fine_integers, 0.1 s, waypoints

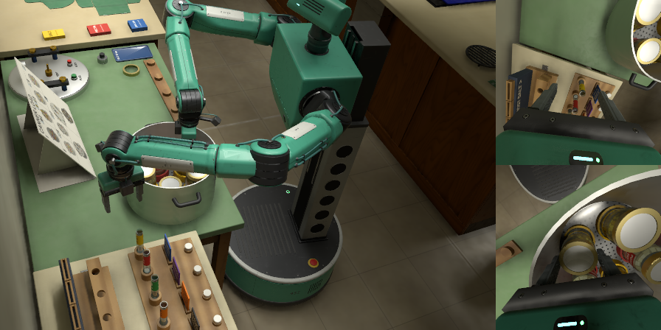R 475 72 141, 0 0 -100, 12 99 0, 72. L 702 394 266, 0 -1 -100, -94 -33 1, 82. Base. Camera 698 1337 1392, -24 -66 -71, -97 22 12
47542,7235,14059,-1861,-31358,51,7163,70229,39385,26564,25552,-18155,-4,8163,0,0,0

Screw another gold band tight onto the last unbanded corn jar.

47530,7242,12828,-8087,-30404,4,6167,70246,39333,26550,25554,-18159,-11,8163,1,1,3
